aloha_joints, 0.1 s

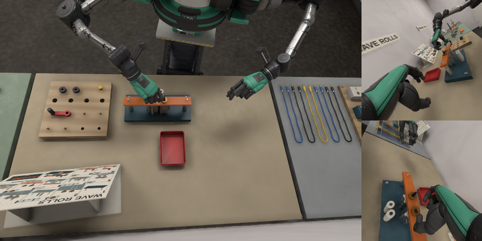R joints 45 58 -46 124 78 -64 -8, 398 -100 151, -2 6 -100, 46 89 5, 22, tips 17 21 107, 16 73 108, 7 43 73, -10 41 65, -22 39 58. L joints 91 114 -110 136 144 -26 -78, 338 243 175, 32 -39 -87, -55 67 -50, 50, tips 15 -14 124, 24 -79 126, 6 -79 126, -10 -41 66, -22 -39 59. Torso joints 321. Base. Camera 827 5 924, -41 3 -91, -13 99 9
[1.588, 1.989, -1.911, 2.374, 2.507, -0.459, -1.360, 0.52, 0.015, -0.014, 0.124, 0.024, -0.079, 0.126, 0.006, -0.079, 0.126, -0.010, -0.041, 0.066, -0.022, -0.039, 0.059, 0.781, 1.007, -0.808, 2.164, 1.364, -1.118, -0.146, 0.23, 0.017, 0.021, 0.107, 0.016, 0.073, 0.108, 0.007, 0.043, 0.073, -0.010, 0.041, 0.065, -0.022, 0.039, 0.058, 0.321, 0.000, 0.000, 0.000]

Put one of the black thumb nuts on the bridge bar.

[1.588, 1.989, -1.911, 2.374, 2.507, -0.459, -1.359, 0.52, 0.015, -0.014, 0.124, 0.024, -0.080, 0.126, 0.006, -0.079, 0.126, -0.010, -0.041, 0.066, -0.021, -0.039, 0.059, 0.781, 1.007, -0.808, 2.164, 1.364, -1.118, -0.147, 0.23, 0.017, 0.020, 0.108, 0.016, 0.074, 0.110, 0.006, 0.043, 0.076, -0.010, 0.040, 0.066, -0.021, 0.039, 0.059, 0.321, 0.000, 0.000, 0.000]
